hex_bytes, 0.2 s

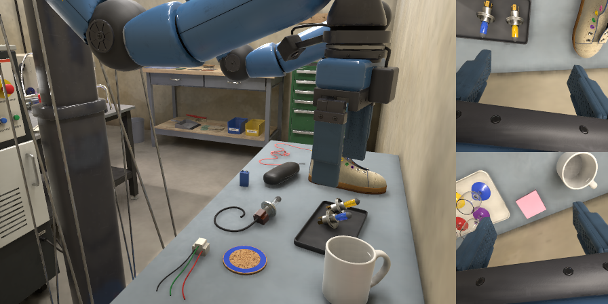R 139 149 389, 0 100 0, 59 0 81, 94. L 312 194 784, 0 100 0, 59 0 81, 94. Base. Camera 436, 0 33 94, 100 0 0

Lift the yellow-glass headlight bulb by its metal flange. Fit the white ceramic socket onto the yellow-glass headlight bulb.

8B18128897B98056C76CF7F57E18638018057E564C800800800
